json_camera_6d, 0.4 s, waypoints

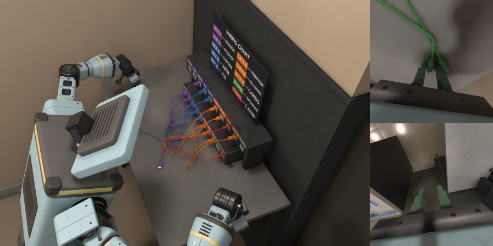R 194 352 1249, 31 54 78, -37 -69 62, 30. L -270 -216 2063, 29 50 82, -53 -63 57, 26. Base. Camera 1388, 1 -68 -74
{"right": {"position": [0.194, 0.352, 1.249], "rotation": [-0.877, 0.481, 0.016, -0.368, -0.692, 0.621], "gripper": 0.030}, "left": {"position": [-0.270, -0.216, 2.063], "rotation": [-0.801, 0.593, -0.084, -0.526, -0.629, 0.573], "gripper": 0.026}, "base": [0.000, 0.000, 0.000]}

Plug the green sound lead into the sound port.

{"right": {"position": [0.194, 0.352, 1.249], "rotation": [-0.877, 0.481, 0.016, -0.368, -0.692, 0.621], "gripper": 0.030}, "left": {"position": [-0.273, -0.212, 2.059], "rotation": [-0.801, 0.592, -0.085, -0.525, -0.628, 0.575], "gripper": 0.026}, "base": [0.000, 0.000, 0.000]}
